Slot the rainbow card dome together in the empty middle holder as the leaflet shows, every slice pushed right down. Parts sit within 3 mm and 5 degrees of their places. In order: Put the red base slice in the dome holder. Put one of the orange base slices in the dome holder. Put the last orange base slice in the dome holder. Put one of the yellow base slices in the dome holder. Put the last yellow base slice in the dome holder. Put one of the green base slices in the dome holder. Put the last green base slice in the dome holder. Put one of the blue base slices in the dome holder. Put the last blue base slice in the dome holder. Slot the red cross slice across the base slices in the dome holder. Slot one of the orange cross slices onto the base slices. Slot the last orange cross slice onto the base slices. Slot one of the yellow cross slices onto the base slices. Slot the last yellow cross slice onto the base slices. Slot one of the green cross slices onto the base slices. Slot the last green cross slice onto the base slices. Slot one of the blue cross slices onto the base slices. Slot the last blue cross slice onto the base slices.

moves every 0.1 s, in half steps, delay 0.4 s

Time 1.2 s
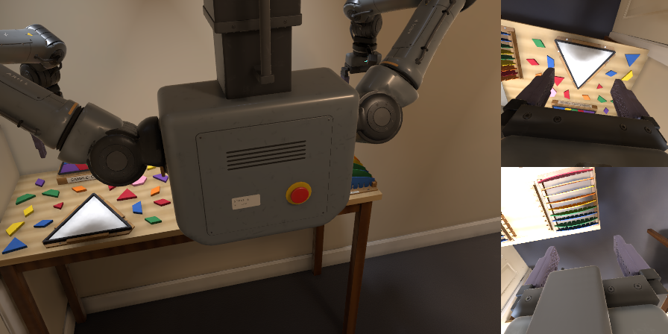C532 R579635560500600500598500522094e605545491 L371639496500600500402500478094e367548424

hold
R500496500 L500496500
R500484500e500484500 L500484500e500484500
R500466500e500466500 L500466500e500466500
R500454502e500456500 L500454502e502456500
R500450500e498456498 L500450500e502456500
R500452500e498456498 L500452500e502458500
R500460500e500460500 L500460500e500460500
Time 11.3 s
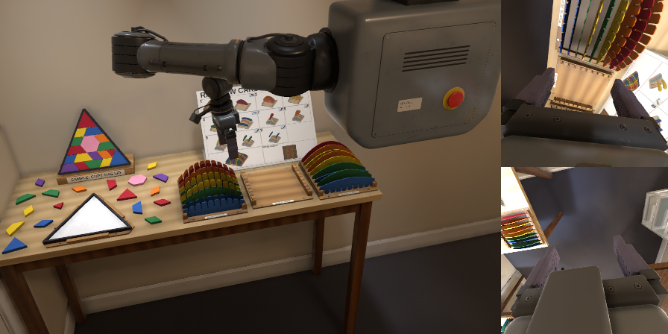C532 R658611604500600500597500523094e684521535 L476667540507600501468502595094e434572482

L496498500
hold
hold
hold
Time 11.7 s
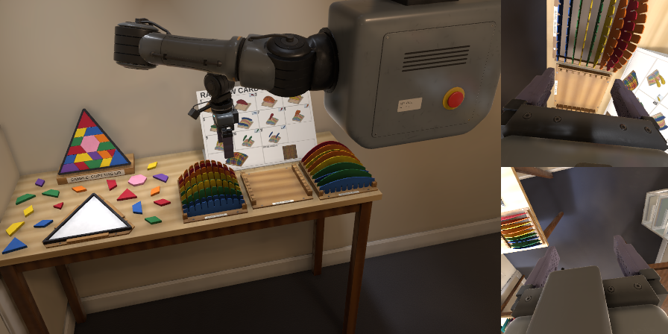C532 R658611604500600500597500523094e684521535 L474666541501600500477500597094e435568486

L496502503502500501460
L491504509502500501460
L479510518500500500460
L469516529
L460524538500502500500
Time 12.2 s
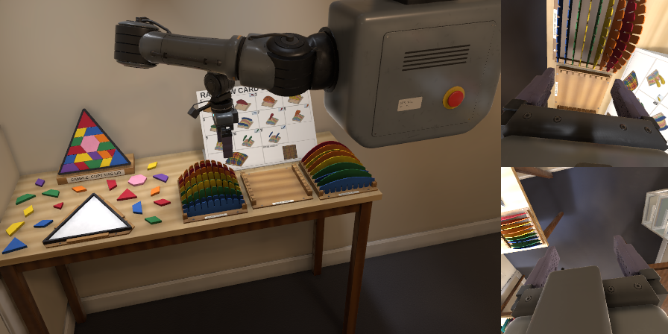C532 R658611604500600500597500523094e684521535 L473666541500600500477500597094e435567487

L453528543500502500460
L452532545502500501460
L454534541502500501460e510504528
L463536533502502501460
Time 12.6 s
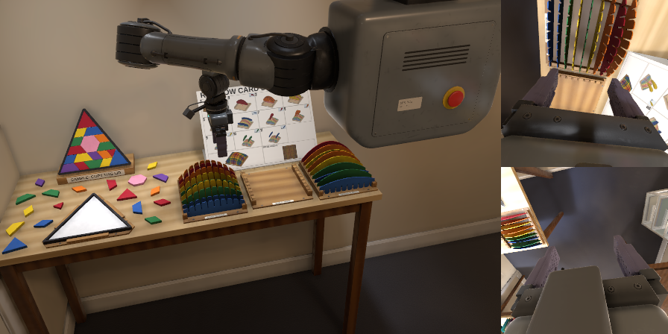C532 R658611604500600500597500523094e684521535 L468669546500600500478500597076e435568488

L474534525502502501470
L484536514500500500500
L492534507
L498534504
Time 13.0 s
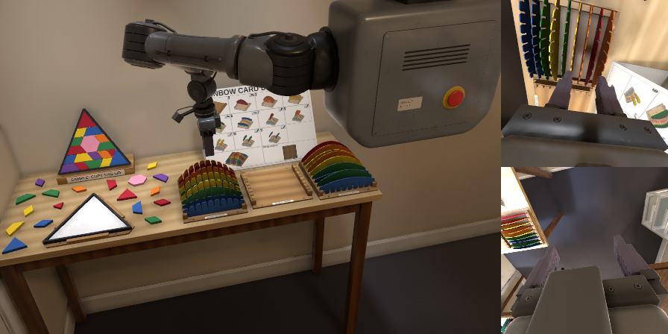C532 R658611604500600500597500523094e684521535 L458677555500600500478500598033e437570494

L500534500
L501534498
L500532500
L500526500
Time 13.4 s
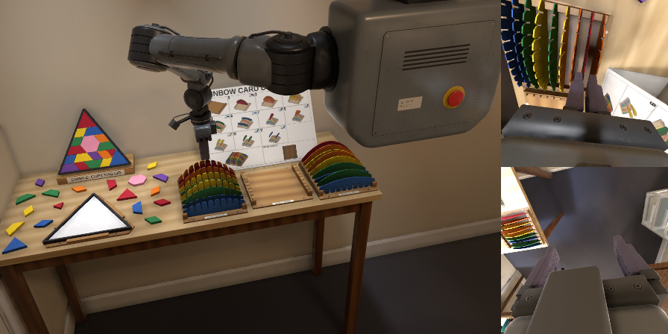C532 R658611604500600500597500523094e684521535 L455684558500600500479500598010e439573498

L500518500
L500510500
L500504500
hold
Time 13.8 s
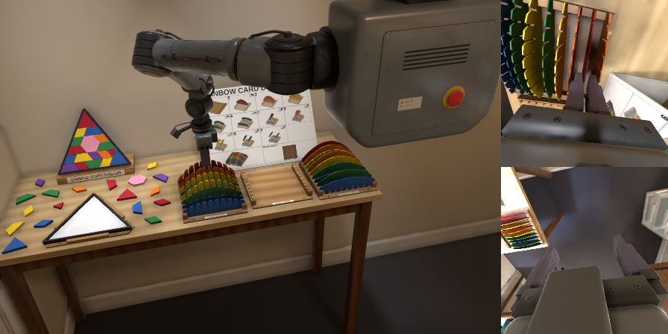C532 R658611604500600500597500523094e684521535 L455692558500600500479500598010e440577500

hold
L500500500500500500490
hold
hold
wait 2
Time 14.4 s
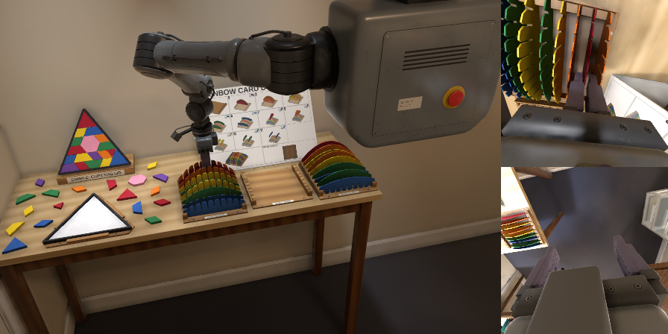C532 R658611604500600500597500523094e684521535 L455694558500600500479500598010e441579501

hold
hold
hold
L499490502
L499474502
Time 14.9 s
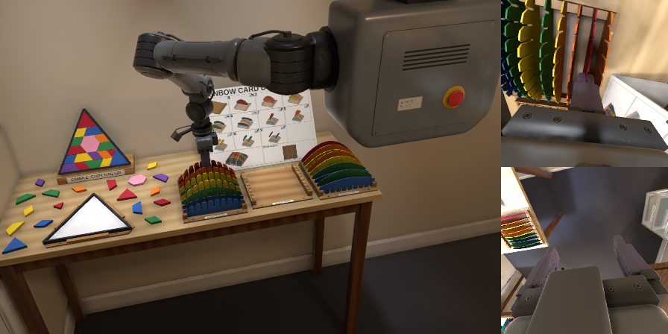C532 R658611604500600500597500523094e684521535 L455694558500600500479500598001e441579501

L499446502
L504420500e488460476
L523406499e490452479
L547406495
L582422493
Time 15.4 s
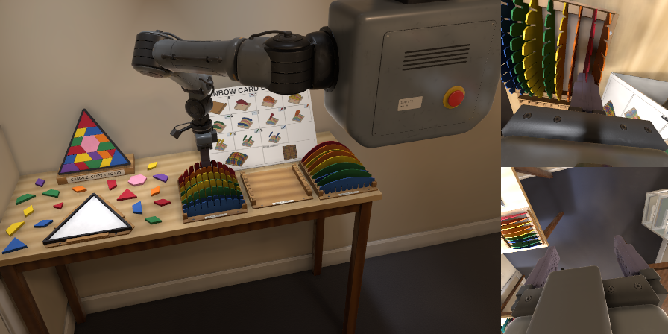C532 R658611604500600500597500523094e684521535 L455690558500600500479500598001e440578500

L609444489
L624470487e524484544
L627492489e534490560
L630516488e542506571
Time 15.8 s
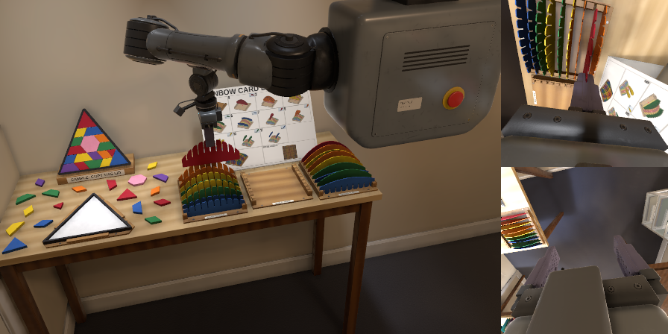C532 R658611604500600500597500523094e684521535 L462669557500600501479499598001e438568496

L625536488e552518579
L607560490
L582578493
L550578494
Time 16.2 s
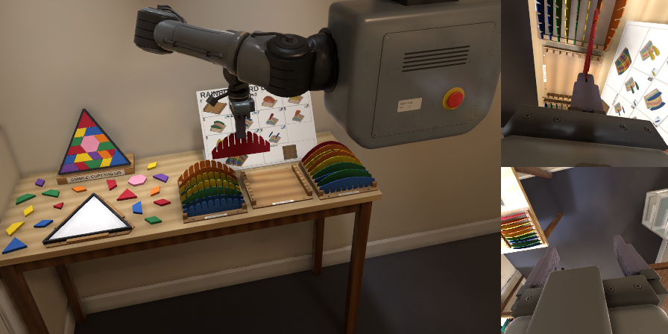C532 R658611604500600500597500523094e684521535 L489664555499600501479499598001e443565504

L524562497
L507540499
L502520501
hold
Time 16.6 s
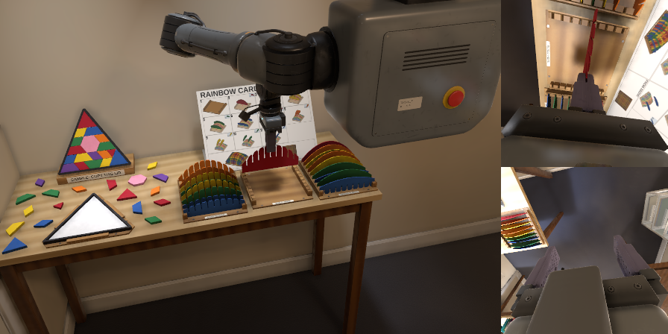C532 R658611604500600500597500523094e684521535 L511679553500600500479500598001e454572520

hold
hold
L500504500
L500512500
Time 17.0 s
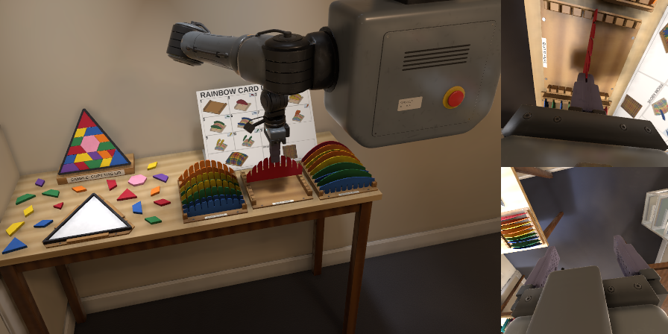C532 R658611604500600500597500523094e684521535 L513686553500600500479500598001e457579523

L500520500
L500526500
L499526502e506510505
L498526499e506508505
L498516499
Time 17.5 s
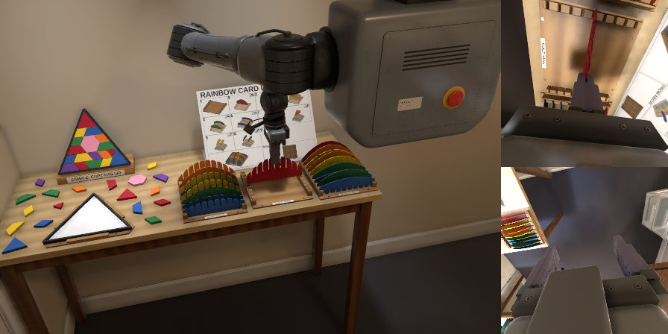C532 R658611604500600500597500523094e684521535 L513688553500600500479500598001e457580523

L497508501
hold
hold
hold
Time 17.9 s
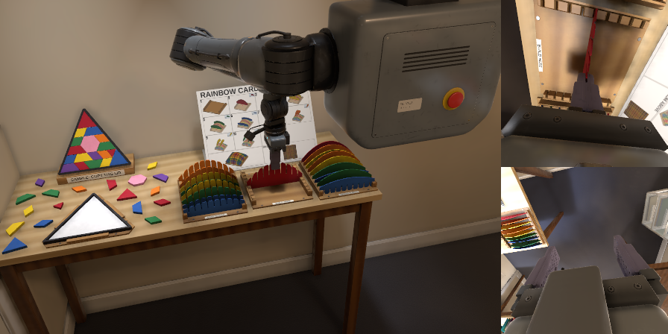C532 R658611604500600500597500523094e684521535 L513693553500600500479500598001e459582524

L500500500500500500500
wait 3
L500500500500500500510
L500500500500500500507
hold
hold
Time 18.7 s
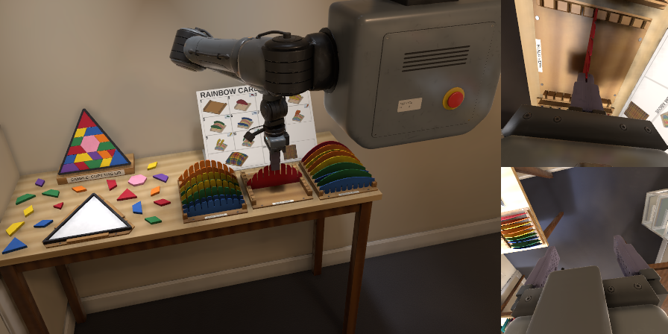C532 R658611604500600500597500523094e684521535 L513694553500600500479500598001e459583524

hold
hold
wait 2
L498488499
L498476499
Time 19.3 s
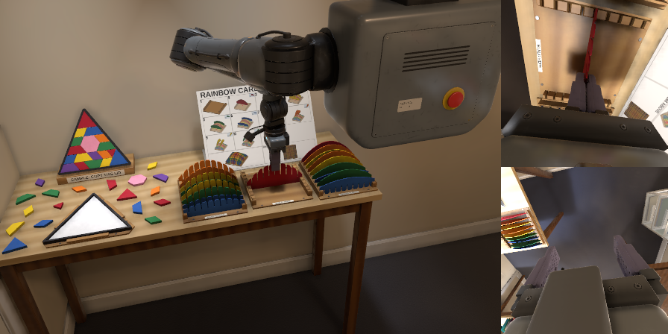C532 R658611604500600500597500523094e684521535 L513694553500600500479500598006e459583524

L497462501
L496454500500500500504
L479466505
L455486508
L423496514
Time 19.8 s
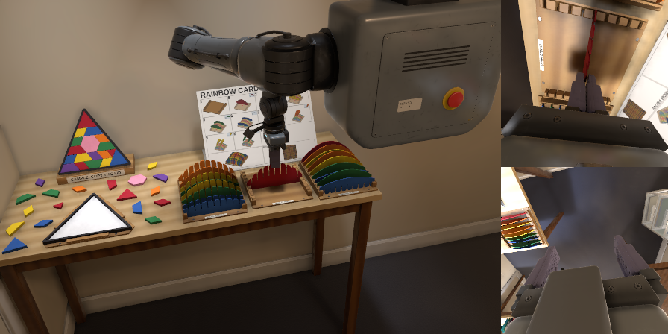C532 R658611604500600500597500523094e684521535 L512690553500600500479500598006e458581523

L394500517e459484454
L379500521e460482450
L375500523
L375500523
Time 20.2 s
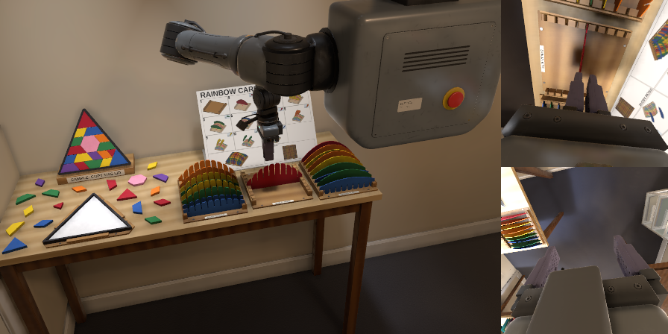C532 R658611604500600500597500523094e684521535 L505684554501600500479500598010e454577520

L377500520
L392500518
L410502517e494494490
L440510512
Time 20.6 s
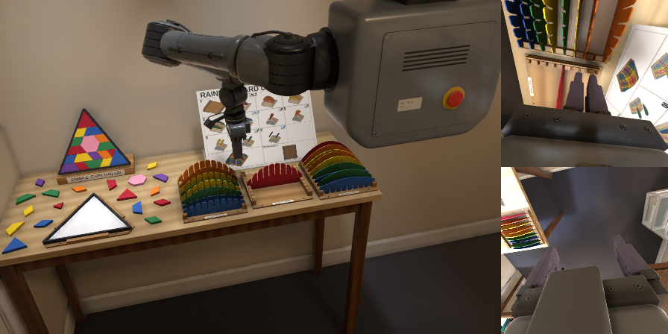C532 R658611604500600500597500523094e684521535 L478684559501600500479500598010e445574509

L467518508501500503500
L486536502
L497548501
L500540500e504532505
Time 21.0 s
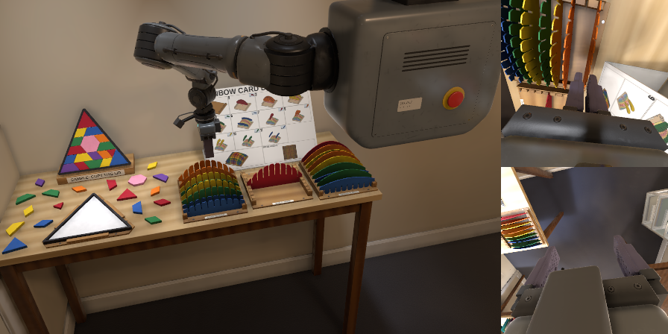C532 R658611604500600500597500523094e684521535 L456685563501600500479500598010e442574503

L502522501e500526496
L498508499e499510497
hold
hold
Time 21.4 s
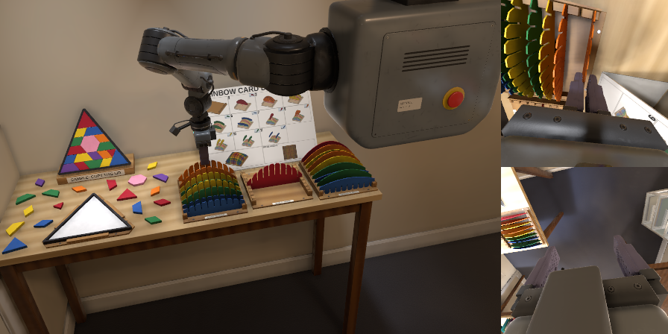C532 R658611604500600500597500523094e684521535 L453693563500600500479500598010e443577505

L502500501
L500500500500500500490
L500500500
hold
hold
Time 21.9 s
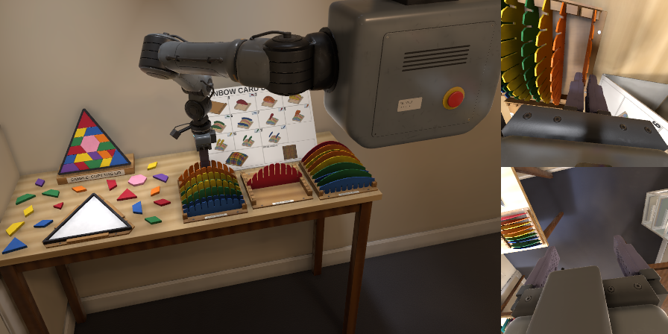C532 R658611604500600500597500523094e684521535 L453694563500600500479500598010e443580505

hold
hold
L500490500
L500476500
L500448500
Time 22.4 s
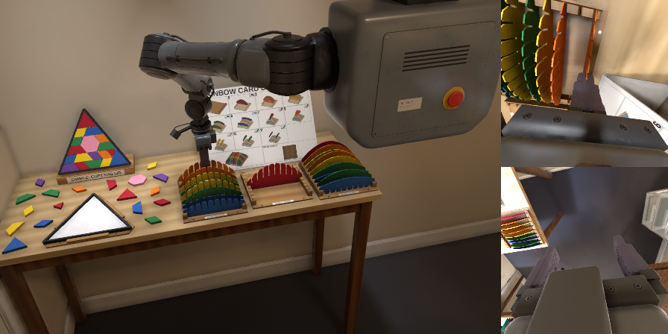C532 R658611604500600500597500523094e684521535 L453694563500600500479500598001e443580505

L504422500
L521410499
L543414495
L576434492e502470501
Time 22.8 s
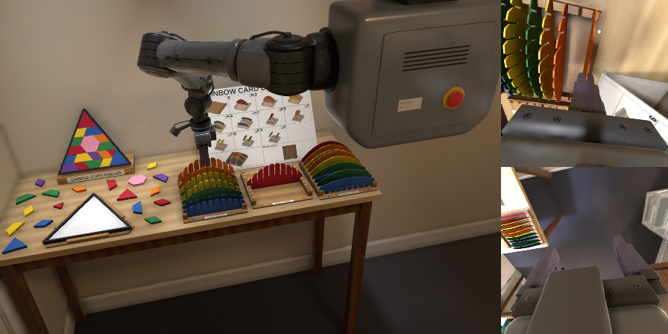C532 R658611604500600500597500523094e684521535 L453691563500600500479500598001e443579504

L605460489e510478519
L621482488e523490539
L625496488e529498549
L626508487e536508557
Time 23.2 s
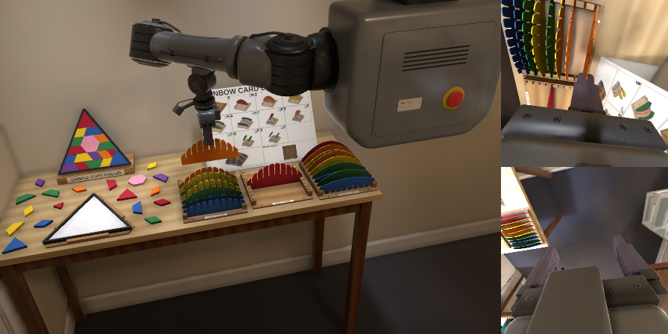C532 R658611604500600500597500523094e684521535 L458674563500600501479499598001e440571499

L622520487e544512563
L608544491
L590566492
L560570493
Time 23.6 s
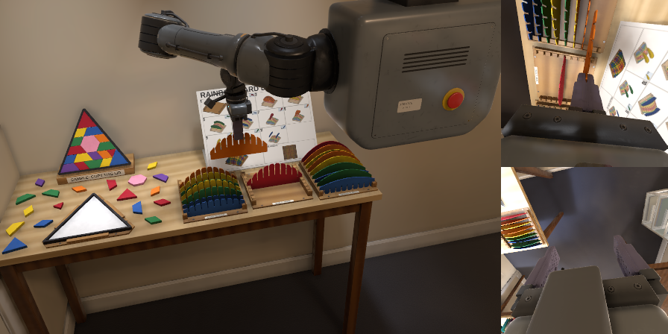C532 R658611604500600500597500523094e684521535 L487668560499600500479499598001e444568507

L531560496
L512538499
L503518499
L499506502
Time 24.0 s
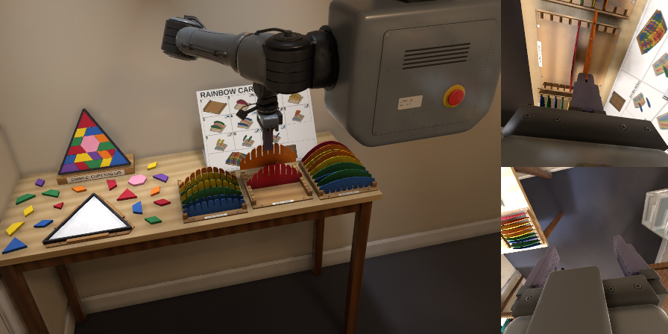C532 R658611604500600500597500523094e684520536 L509679558499600500479500598001e455575520

hold
hold
L498506499
L498512499
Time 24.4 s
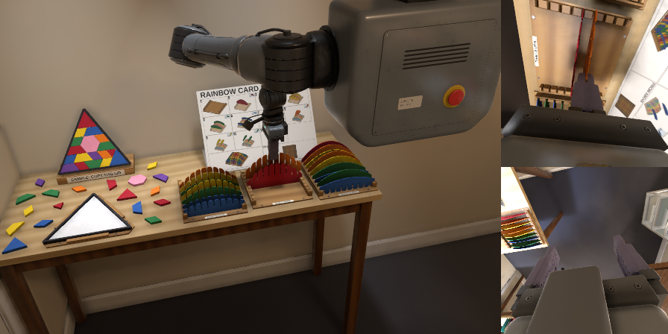C532 R658611604500600500597500523094e684520535 L511687558500600500479500598001e458581523

L500520500
L502524501
L500526500
L500524500
L500516500
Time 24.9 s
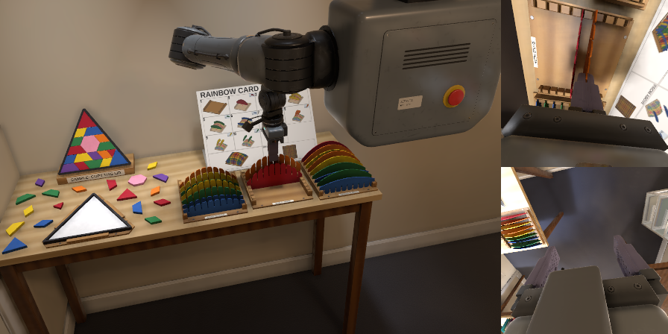C532 R658611604500600500597500523094e684520535 L511688558500600500479500598001e458582523

L500508500
hold
L500502500
hold
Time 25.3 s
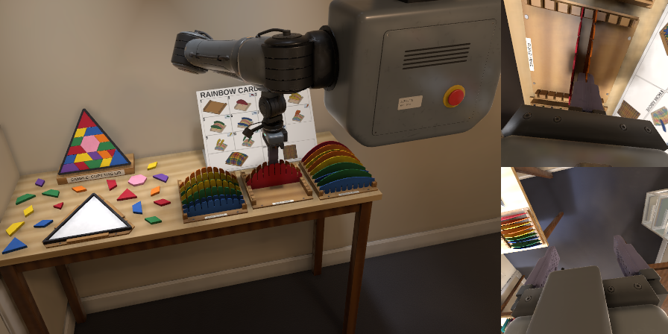C532 R658611604500600500597500523094e684520535 L511694558500600500479500598001e459585524

hold
L500502500500500500510
L500502500500500500507
hold
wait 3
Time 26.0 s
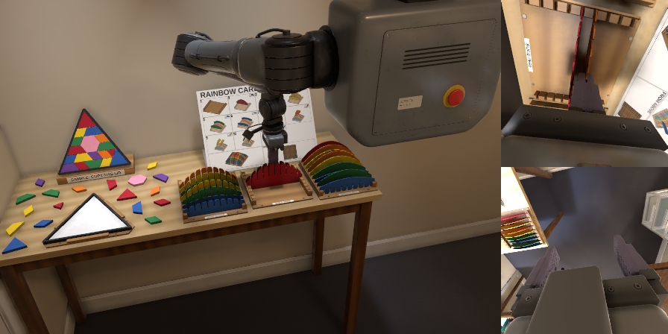C532 R658611604500600500597500523094e684520535 L511694558500600500479500598001e460586524

hold
hold
L500488500
L500474500
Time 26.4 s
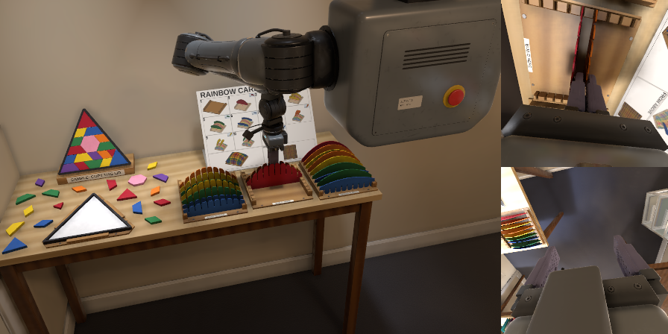C532 R658611604500600500597500523094e684520535 L511695558500600500479500598006e460586524

L497458501
L496450500500500500504
L481464497
L462482496e477480479
L429494493e460484459
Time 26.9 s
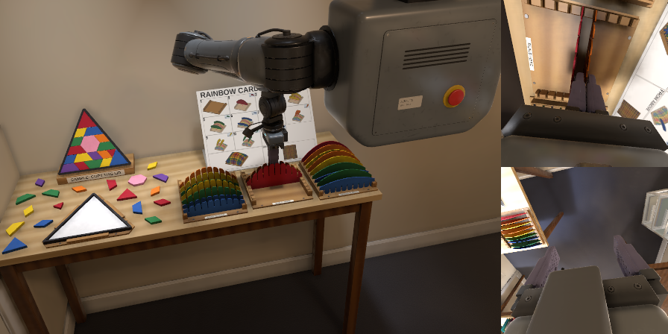C532 R658611604500600500597500523094e684520535 L511692558500600500479500598006e459584523

L401498491e449486442
L383502487e447490432
L378500488e451490430
L378502488e457488431
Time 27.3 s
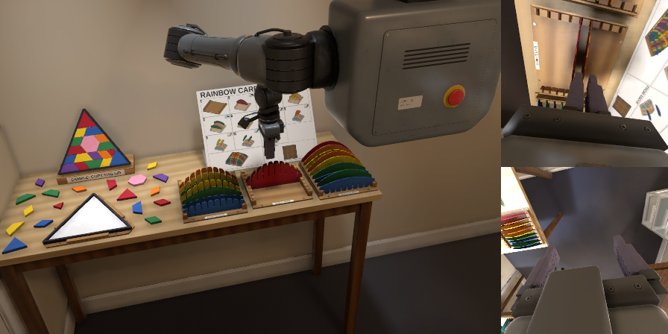C532 R658611604500600500597500523094e684520535 L507684557500600500479500598010e455579520

L382500488e466490440
L396500487e476492451
L417502491
L445510497
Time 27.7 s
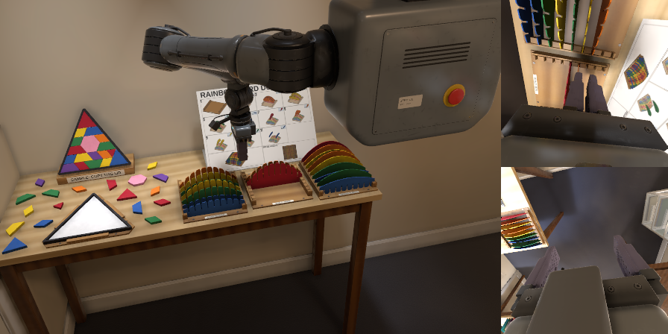C532 R658611604500600500597500523094e684520535 L482684555500600500479500598010e443576506

L471524496
L489538499
L497546501
L500536500
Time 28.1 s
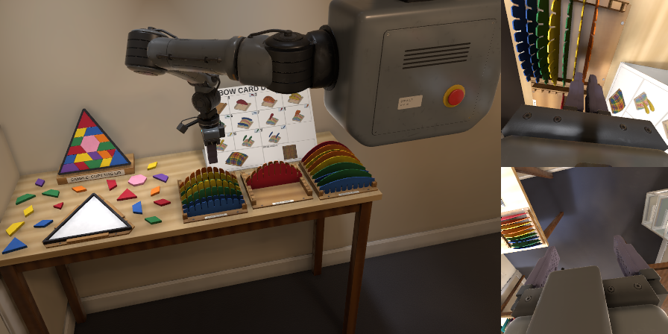C532 R658611604500600500597500523094e684520535 L460684553500600500479500598010e438575494

L502520501
L500508500
L500502500
hold
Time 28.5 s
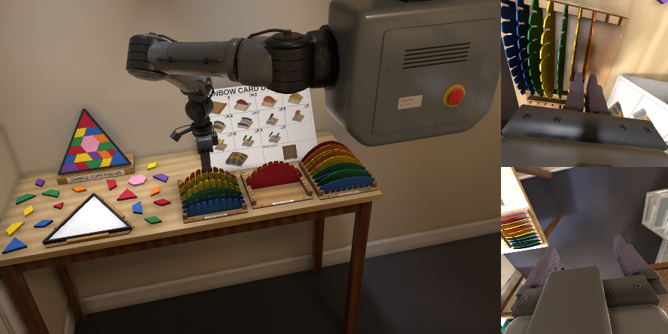C532 R658611604500600500597500523094e684520535 L456692552500600500479500598010e438578495

hold
L500500500500500500490
hold
hold
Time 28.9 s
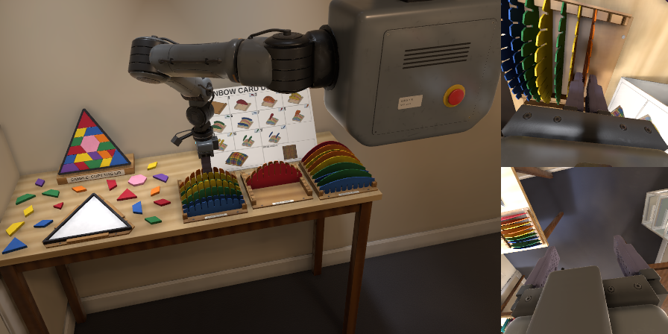C532 R658611604500600500597500523094e684520535 L456695552500600500479500598010e439580496

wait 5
L500490500
L500478500
L500452500
L502426501
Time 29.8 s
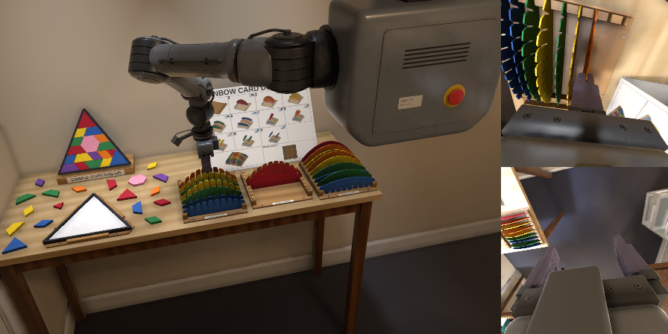C532 R658611604500600500597500523094e684520535 L456695552500600500479500598001e439580496

L516412499e490460479
L535410498e494460486
L565418496e502468501
L594434492e510474521
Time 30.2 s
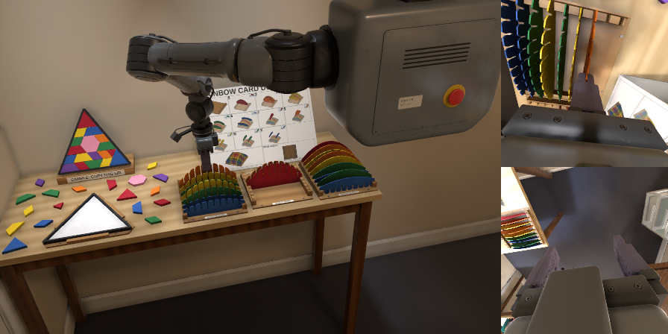C532 R658611604500600500597500523094e684520535 L456689552500600500478500598001e438577494

L612458493e517480541
L619482492e525490556
L622496491e533498567
L619506492e541504573
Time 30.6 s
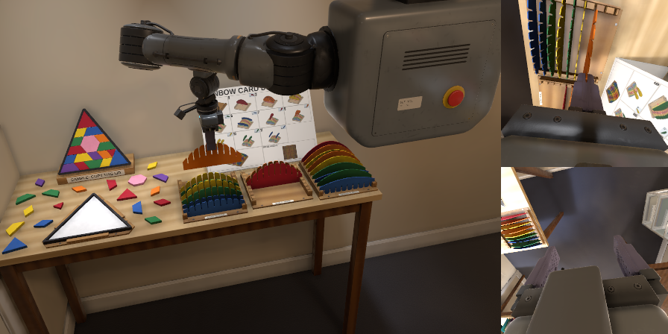C532 R658611604500600500597500523094e684521535 L464670551500600501479499598001e436569491

L610526492e545518573
L599548492e547532570
L571566494e544540559
L547576497e537542542
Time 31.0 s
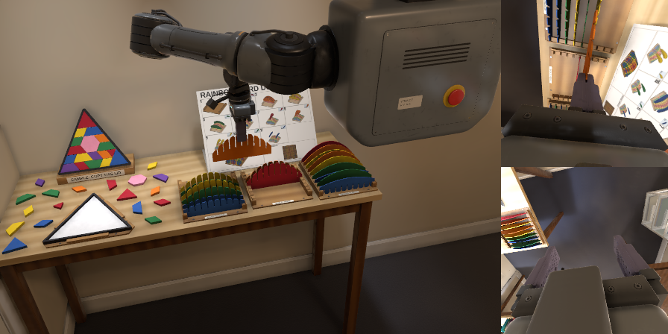C532 R658611604500600500597500523094e684520535 L490664550499600501479499598001e442567502

L522570498
L505556498
L499534502
L500516500
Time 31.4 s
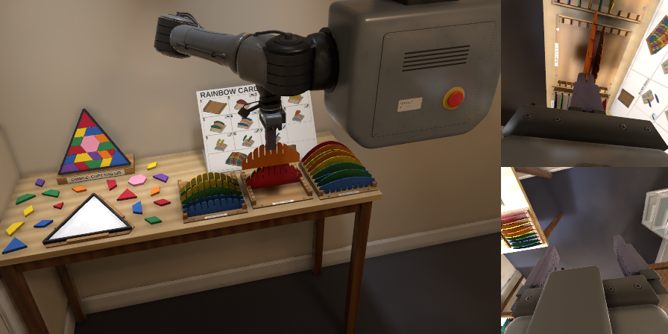C532 R658611604500600500597500523094e684521535 L511674548500600500479500598001e452573518

L500506500
hold
hold
hold
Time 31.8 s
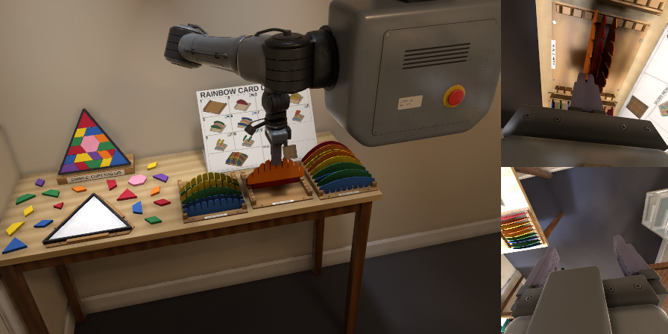C532 R658611604500600500597500523094e684520535 L513686548500600500479500598001e456580521

L500504500
L500510500
L500520500
L500526500
L500526500
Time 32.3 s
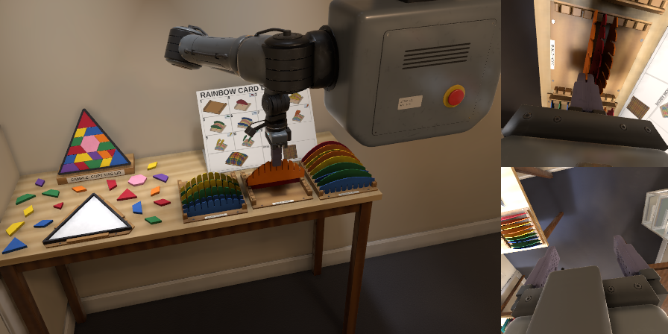C532 R658611604500600500597500523094e684520535 L514687548500600500479500598001e456581521

L500524500
L500516500
L500508500
hold
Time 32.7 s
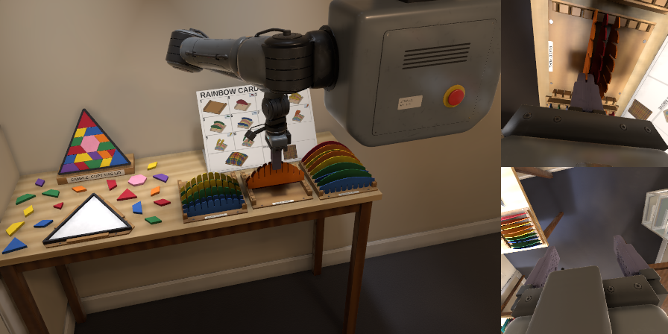C532 R658611604500600500597500523094e684520535 L513691548500600500479500598001e457583521

hold
L500500500500500500510
L500500500500500500507
hold
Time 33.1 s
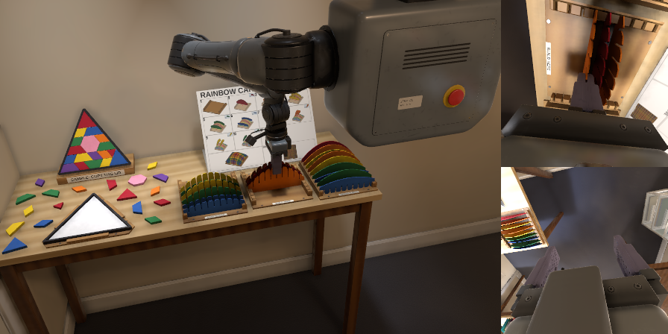C532 R658611604500600500597500523094e684520535 L513695548500600500479500598001e457586522

hold
hold
hold
hold
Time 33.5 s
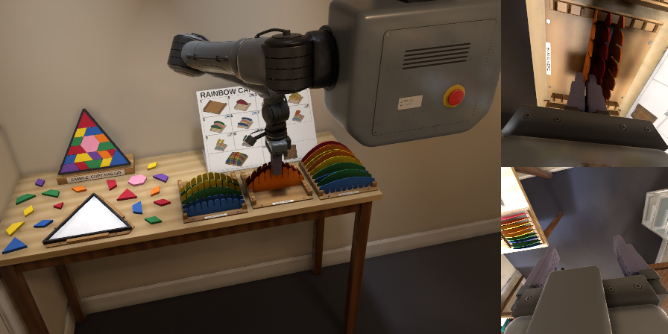C532 R658611604500600500597500523094e684520535 L513695548500600500479500598011e457586521

hold
L500488500
L500474500
L499460502
L496450500500500500504
L480462499e482468486
L460482499
